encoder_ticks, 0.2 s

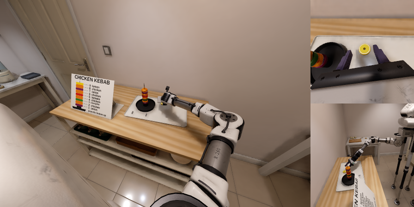R joints 16 93 -104 86 50 -41 -118, 900 343 73, 66 41 -63, 54 -84 0, 63. Torso joints 626. Base. Camera 245 43 609, 67 39 -63, 50 -86 0
2225,3112,859,3022,2612,1582,710,63,626,0,0,2048

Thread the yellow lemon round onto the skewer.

2225,3108,857,3014,2611,1588,706,63,625,0,0,2048
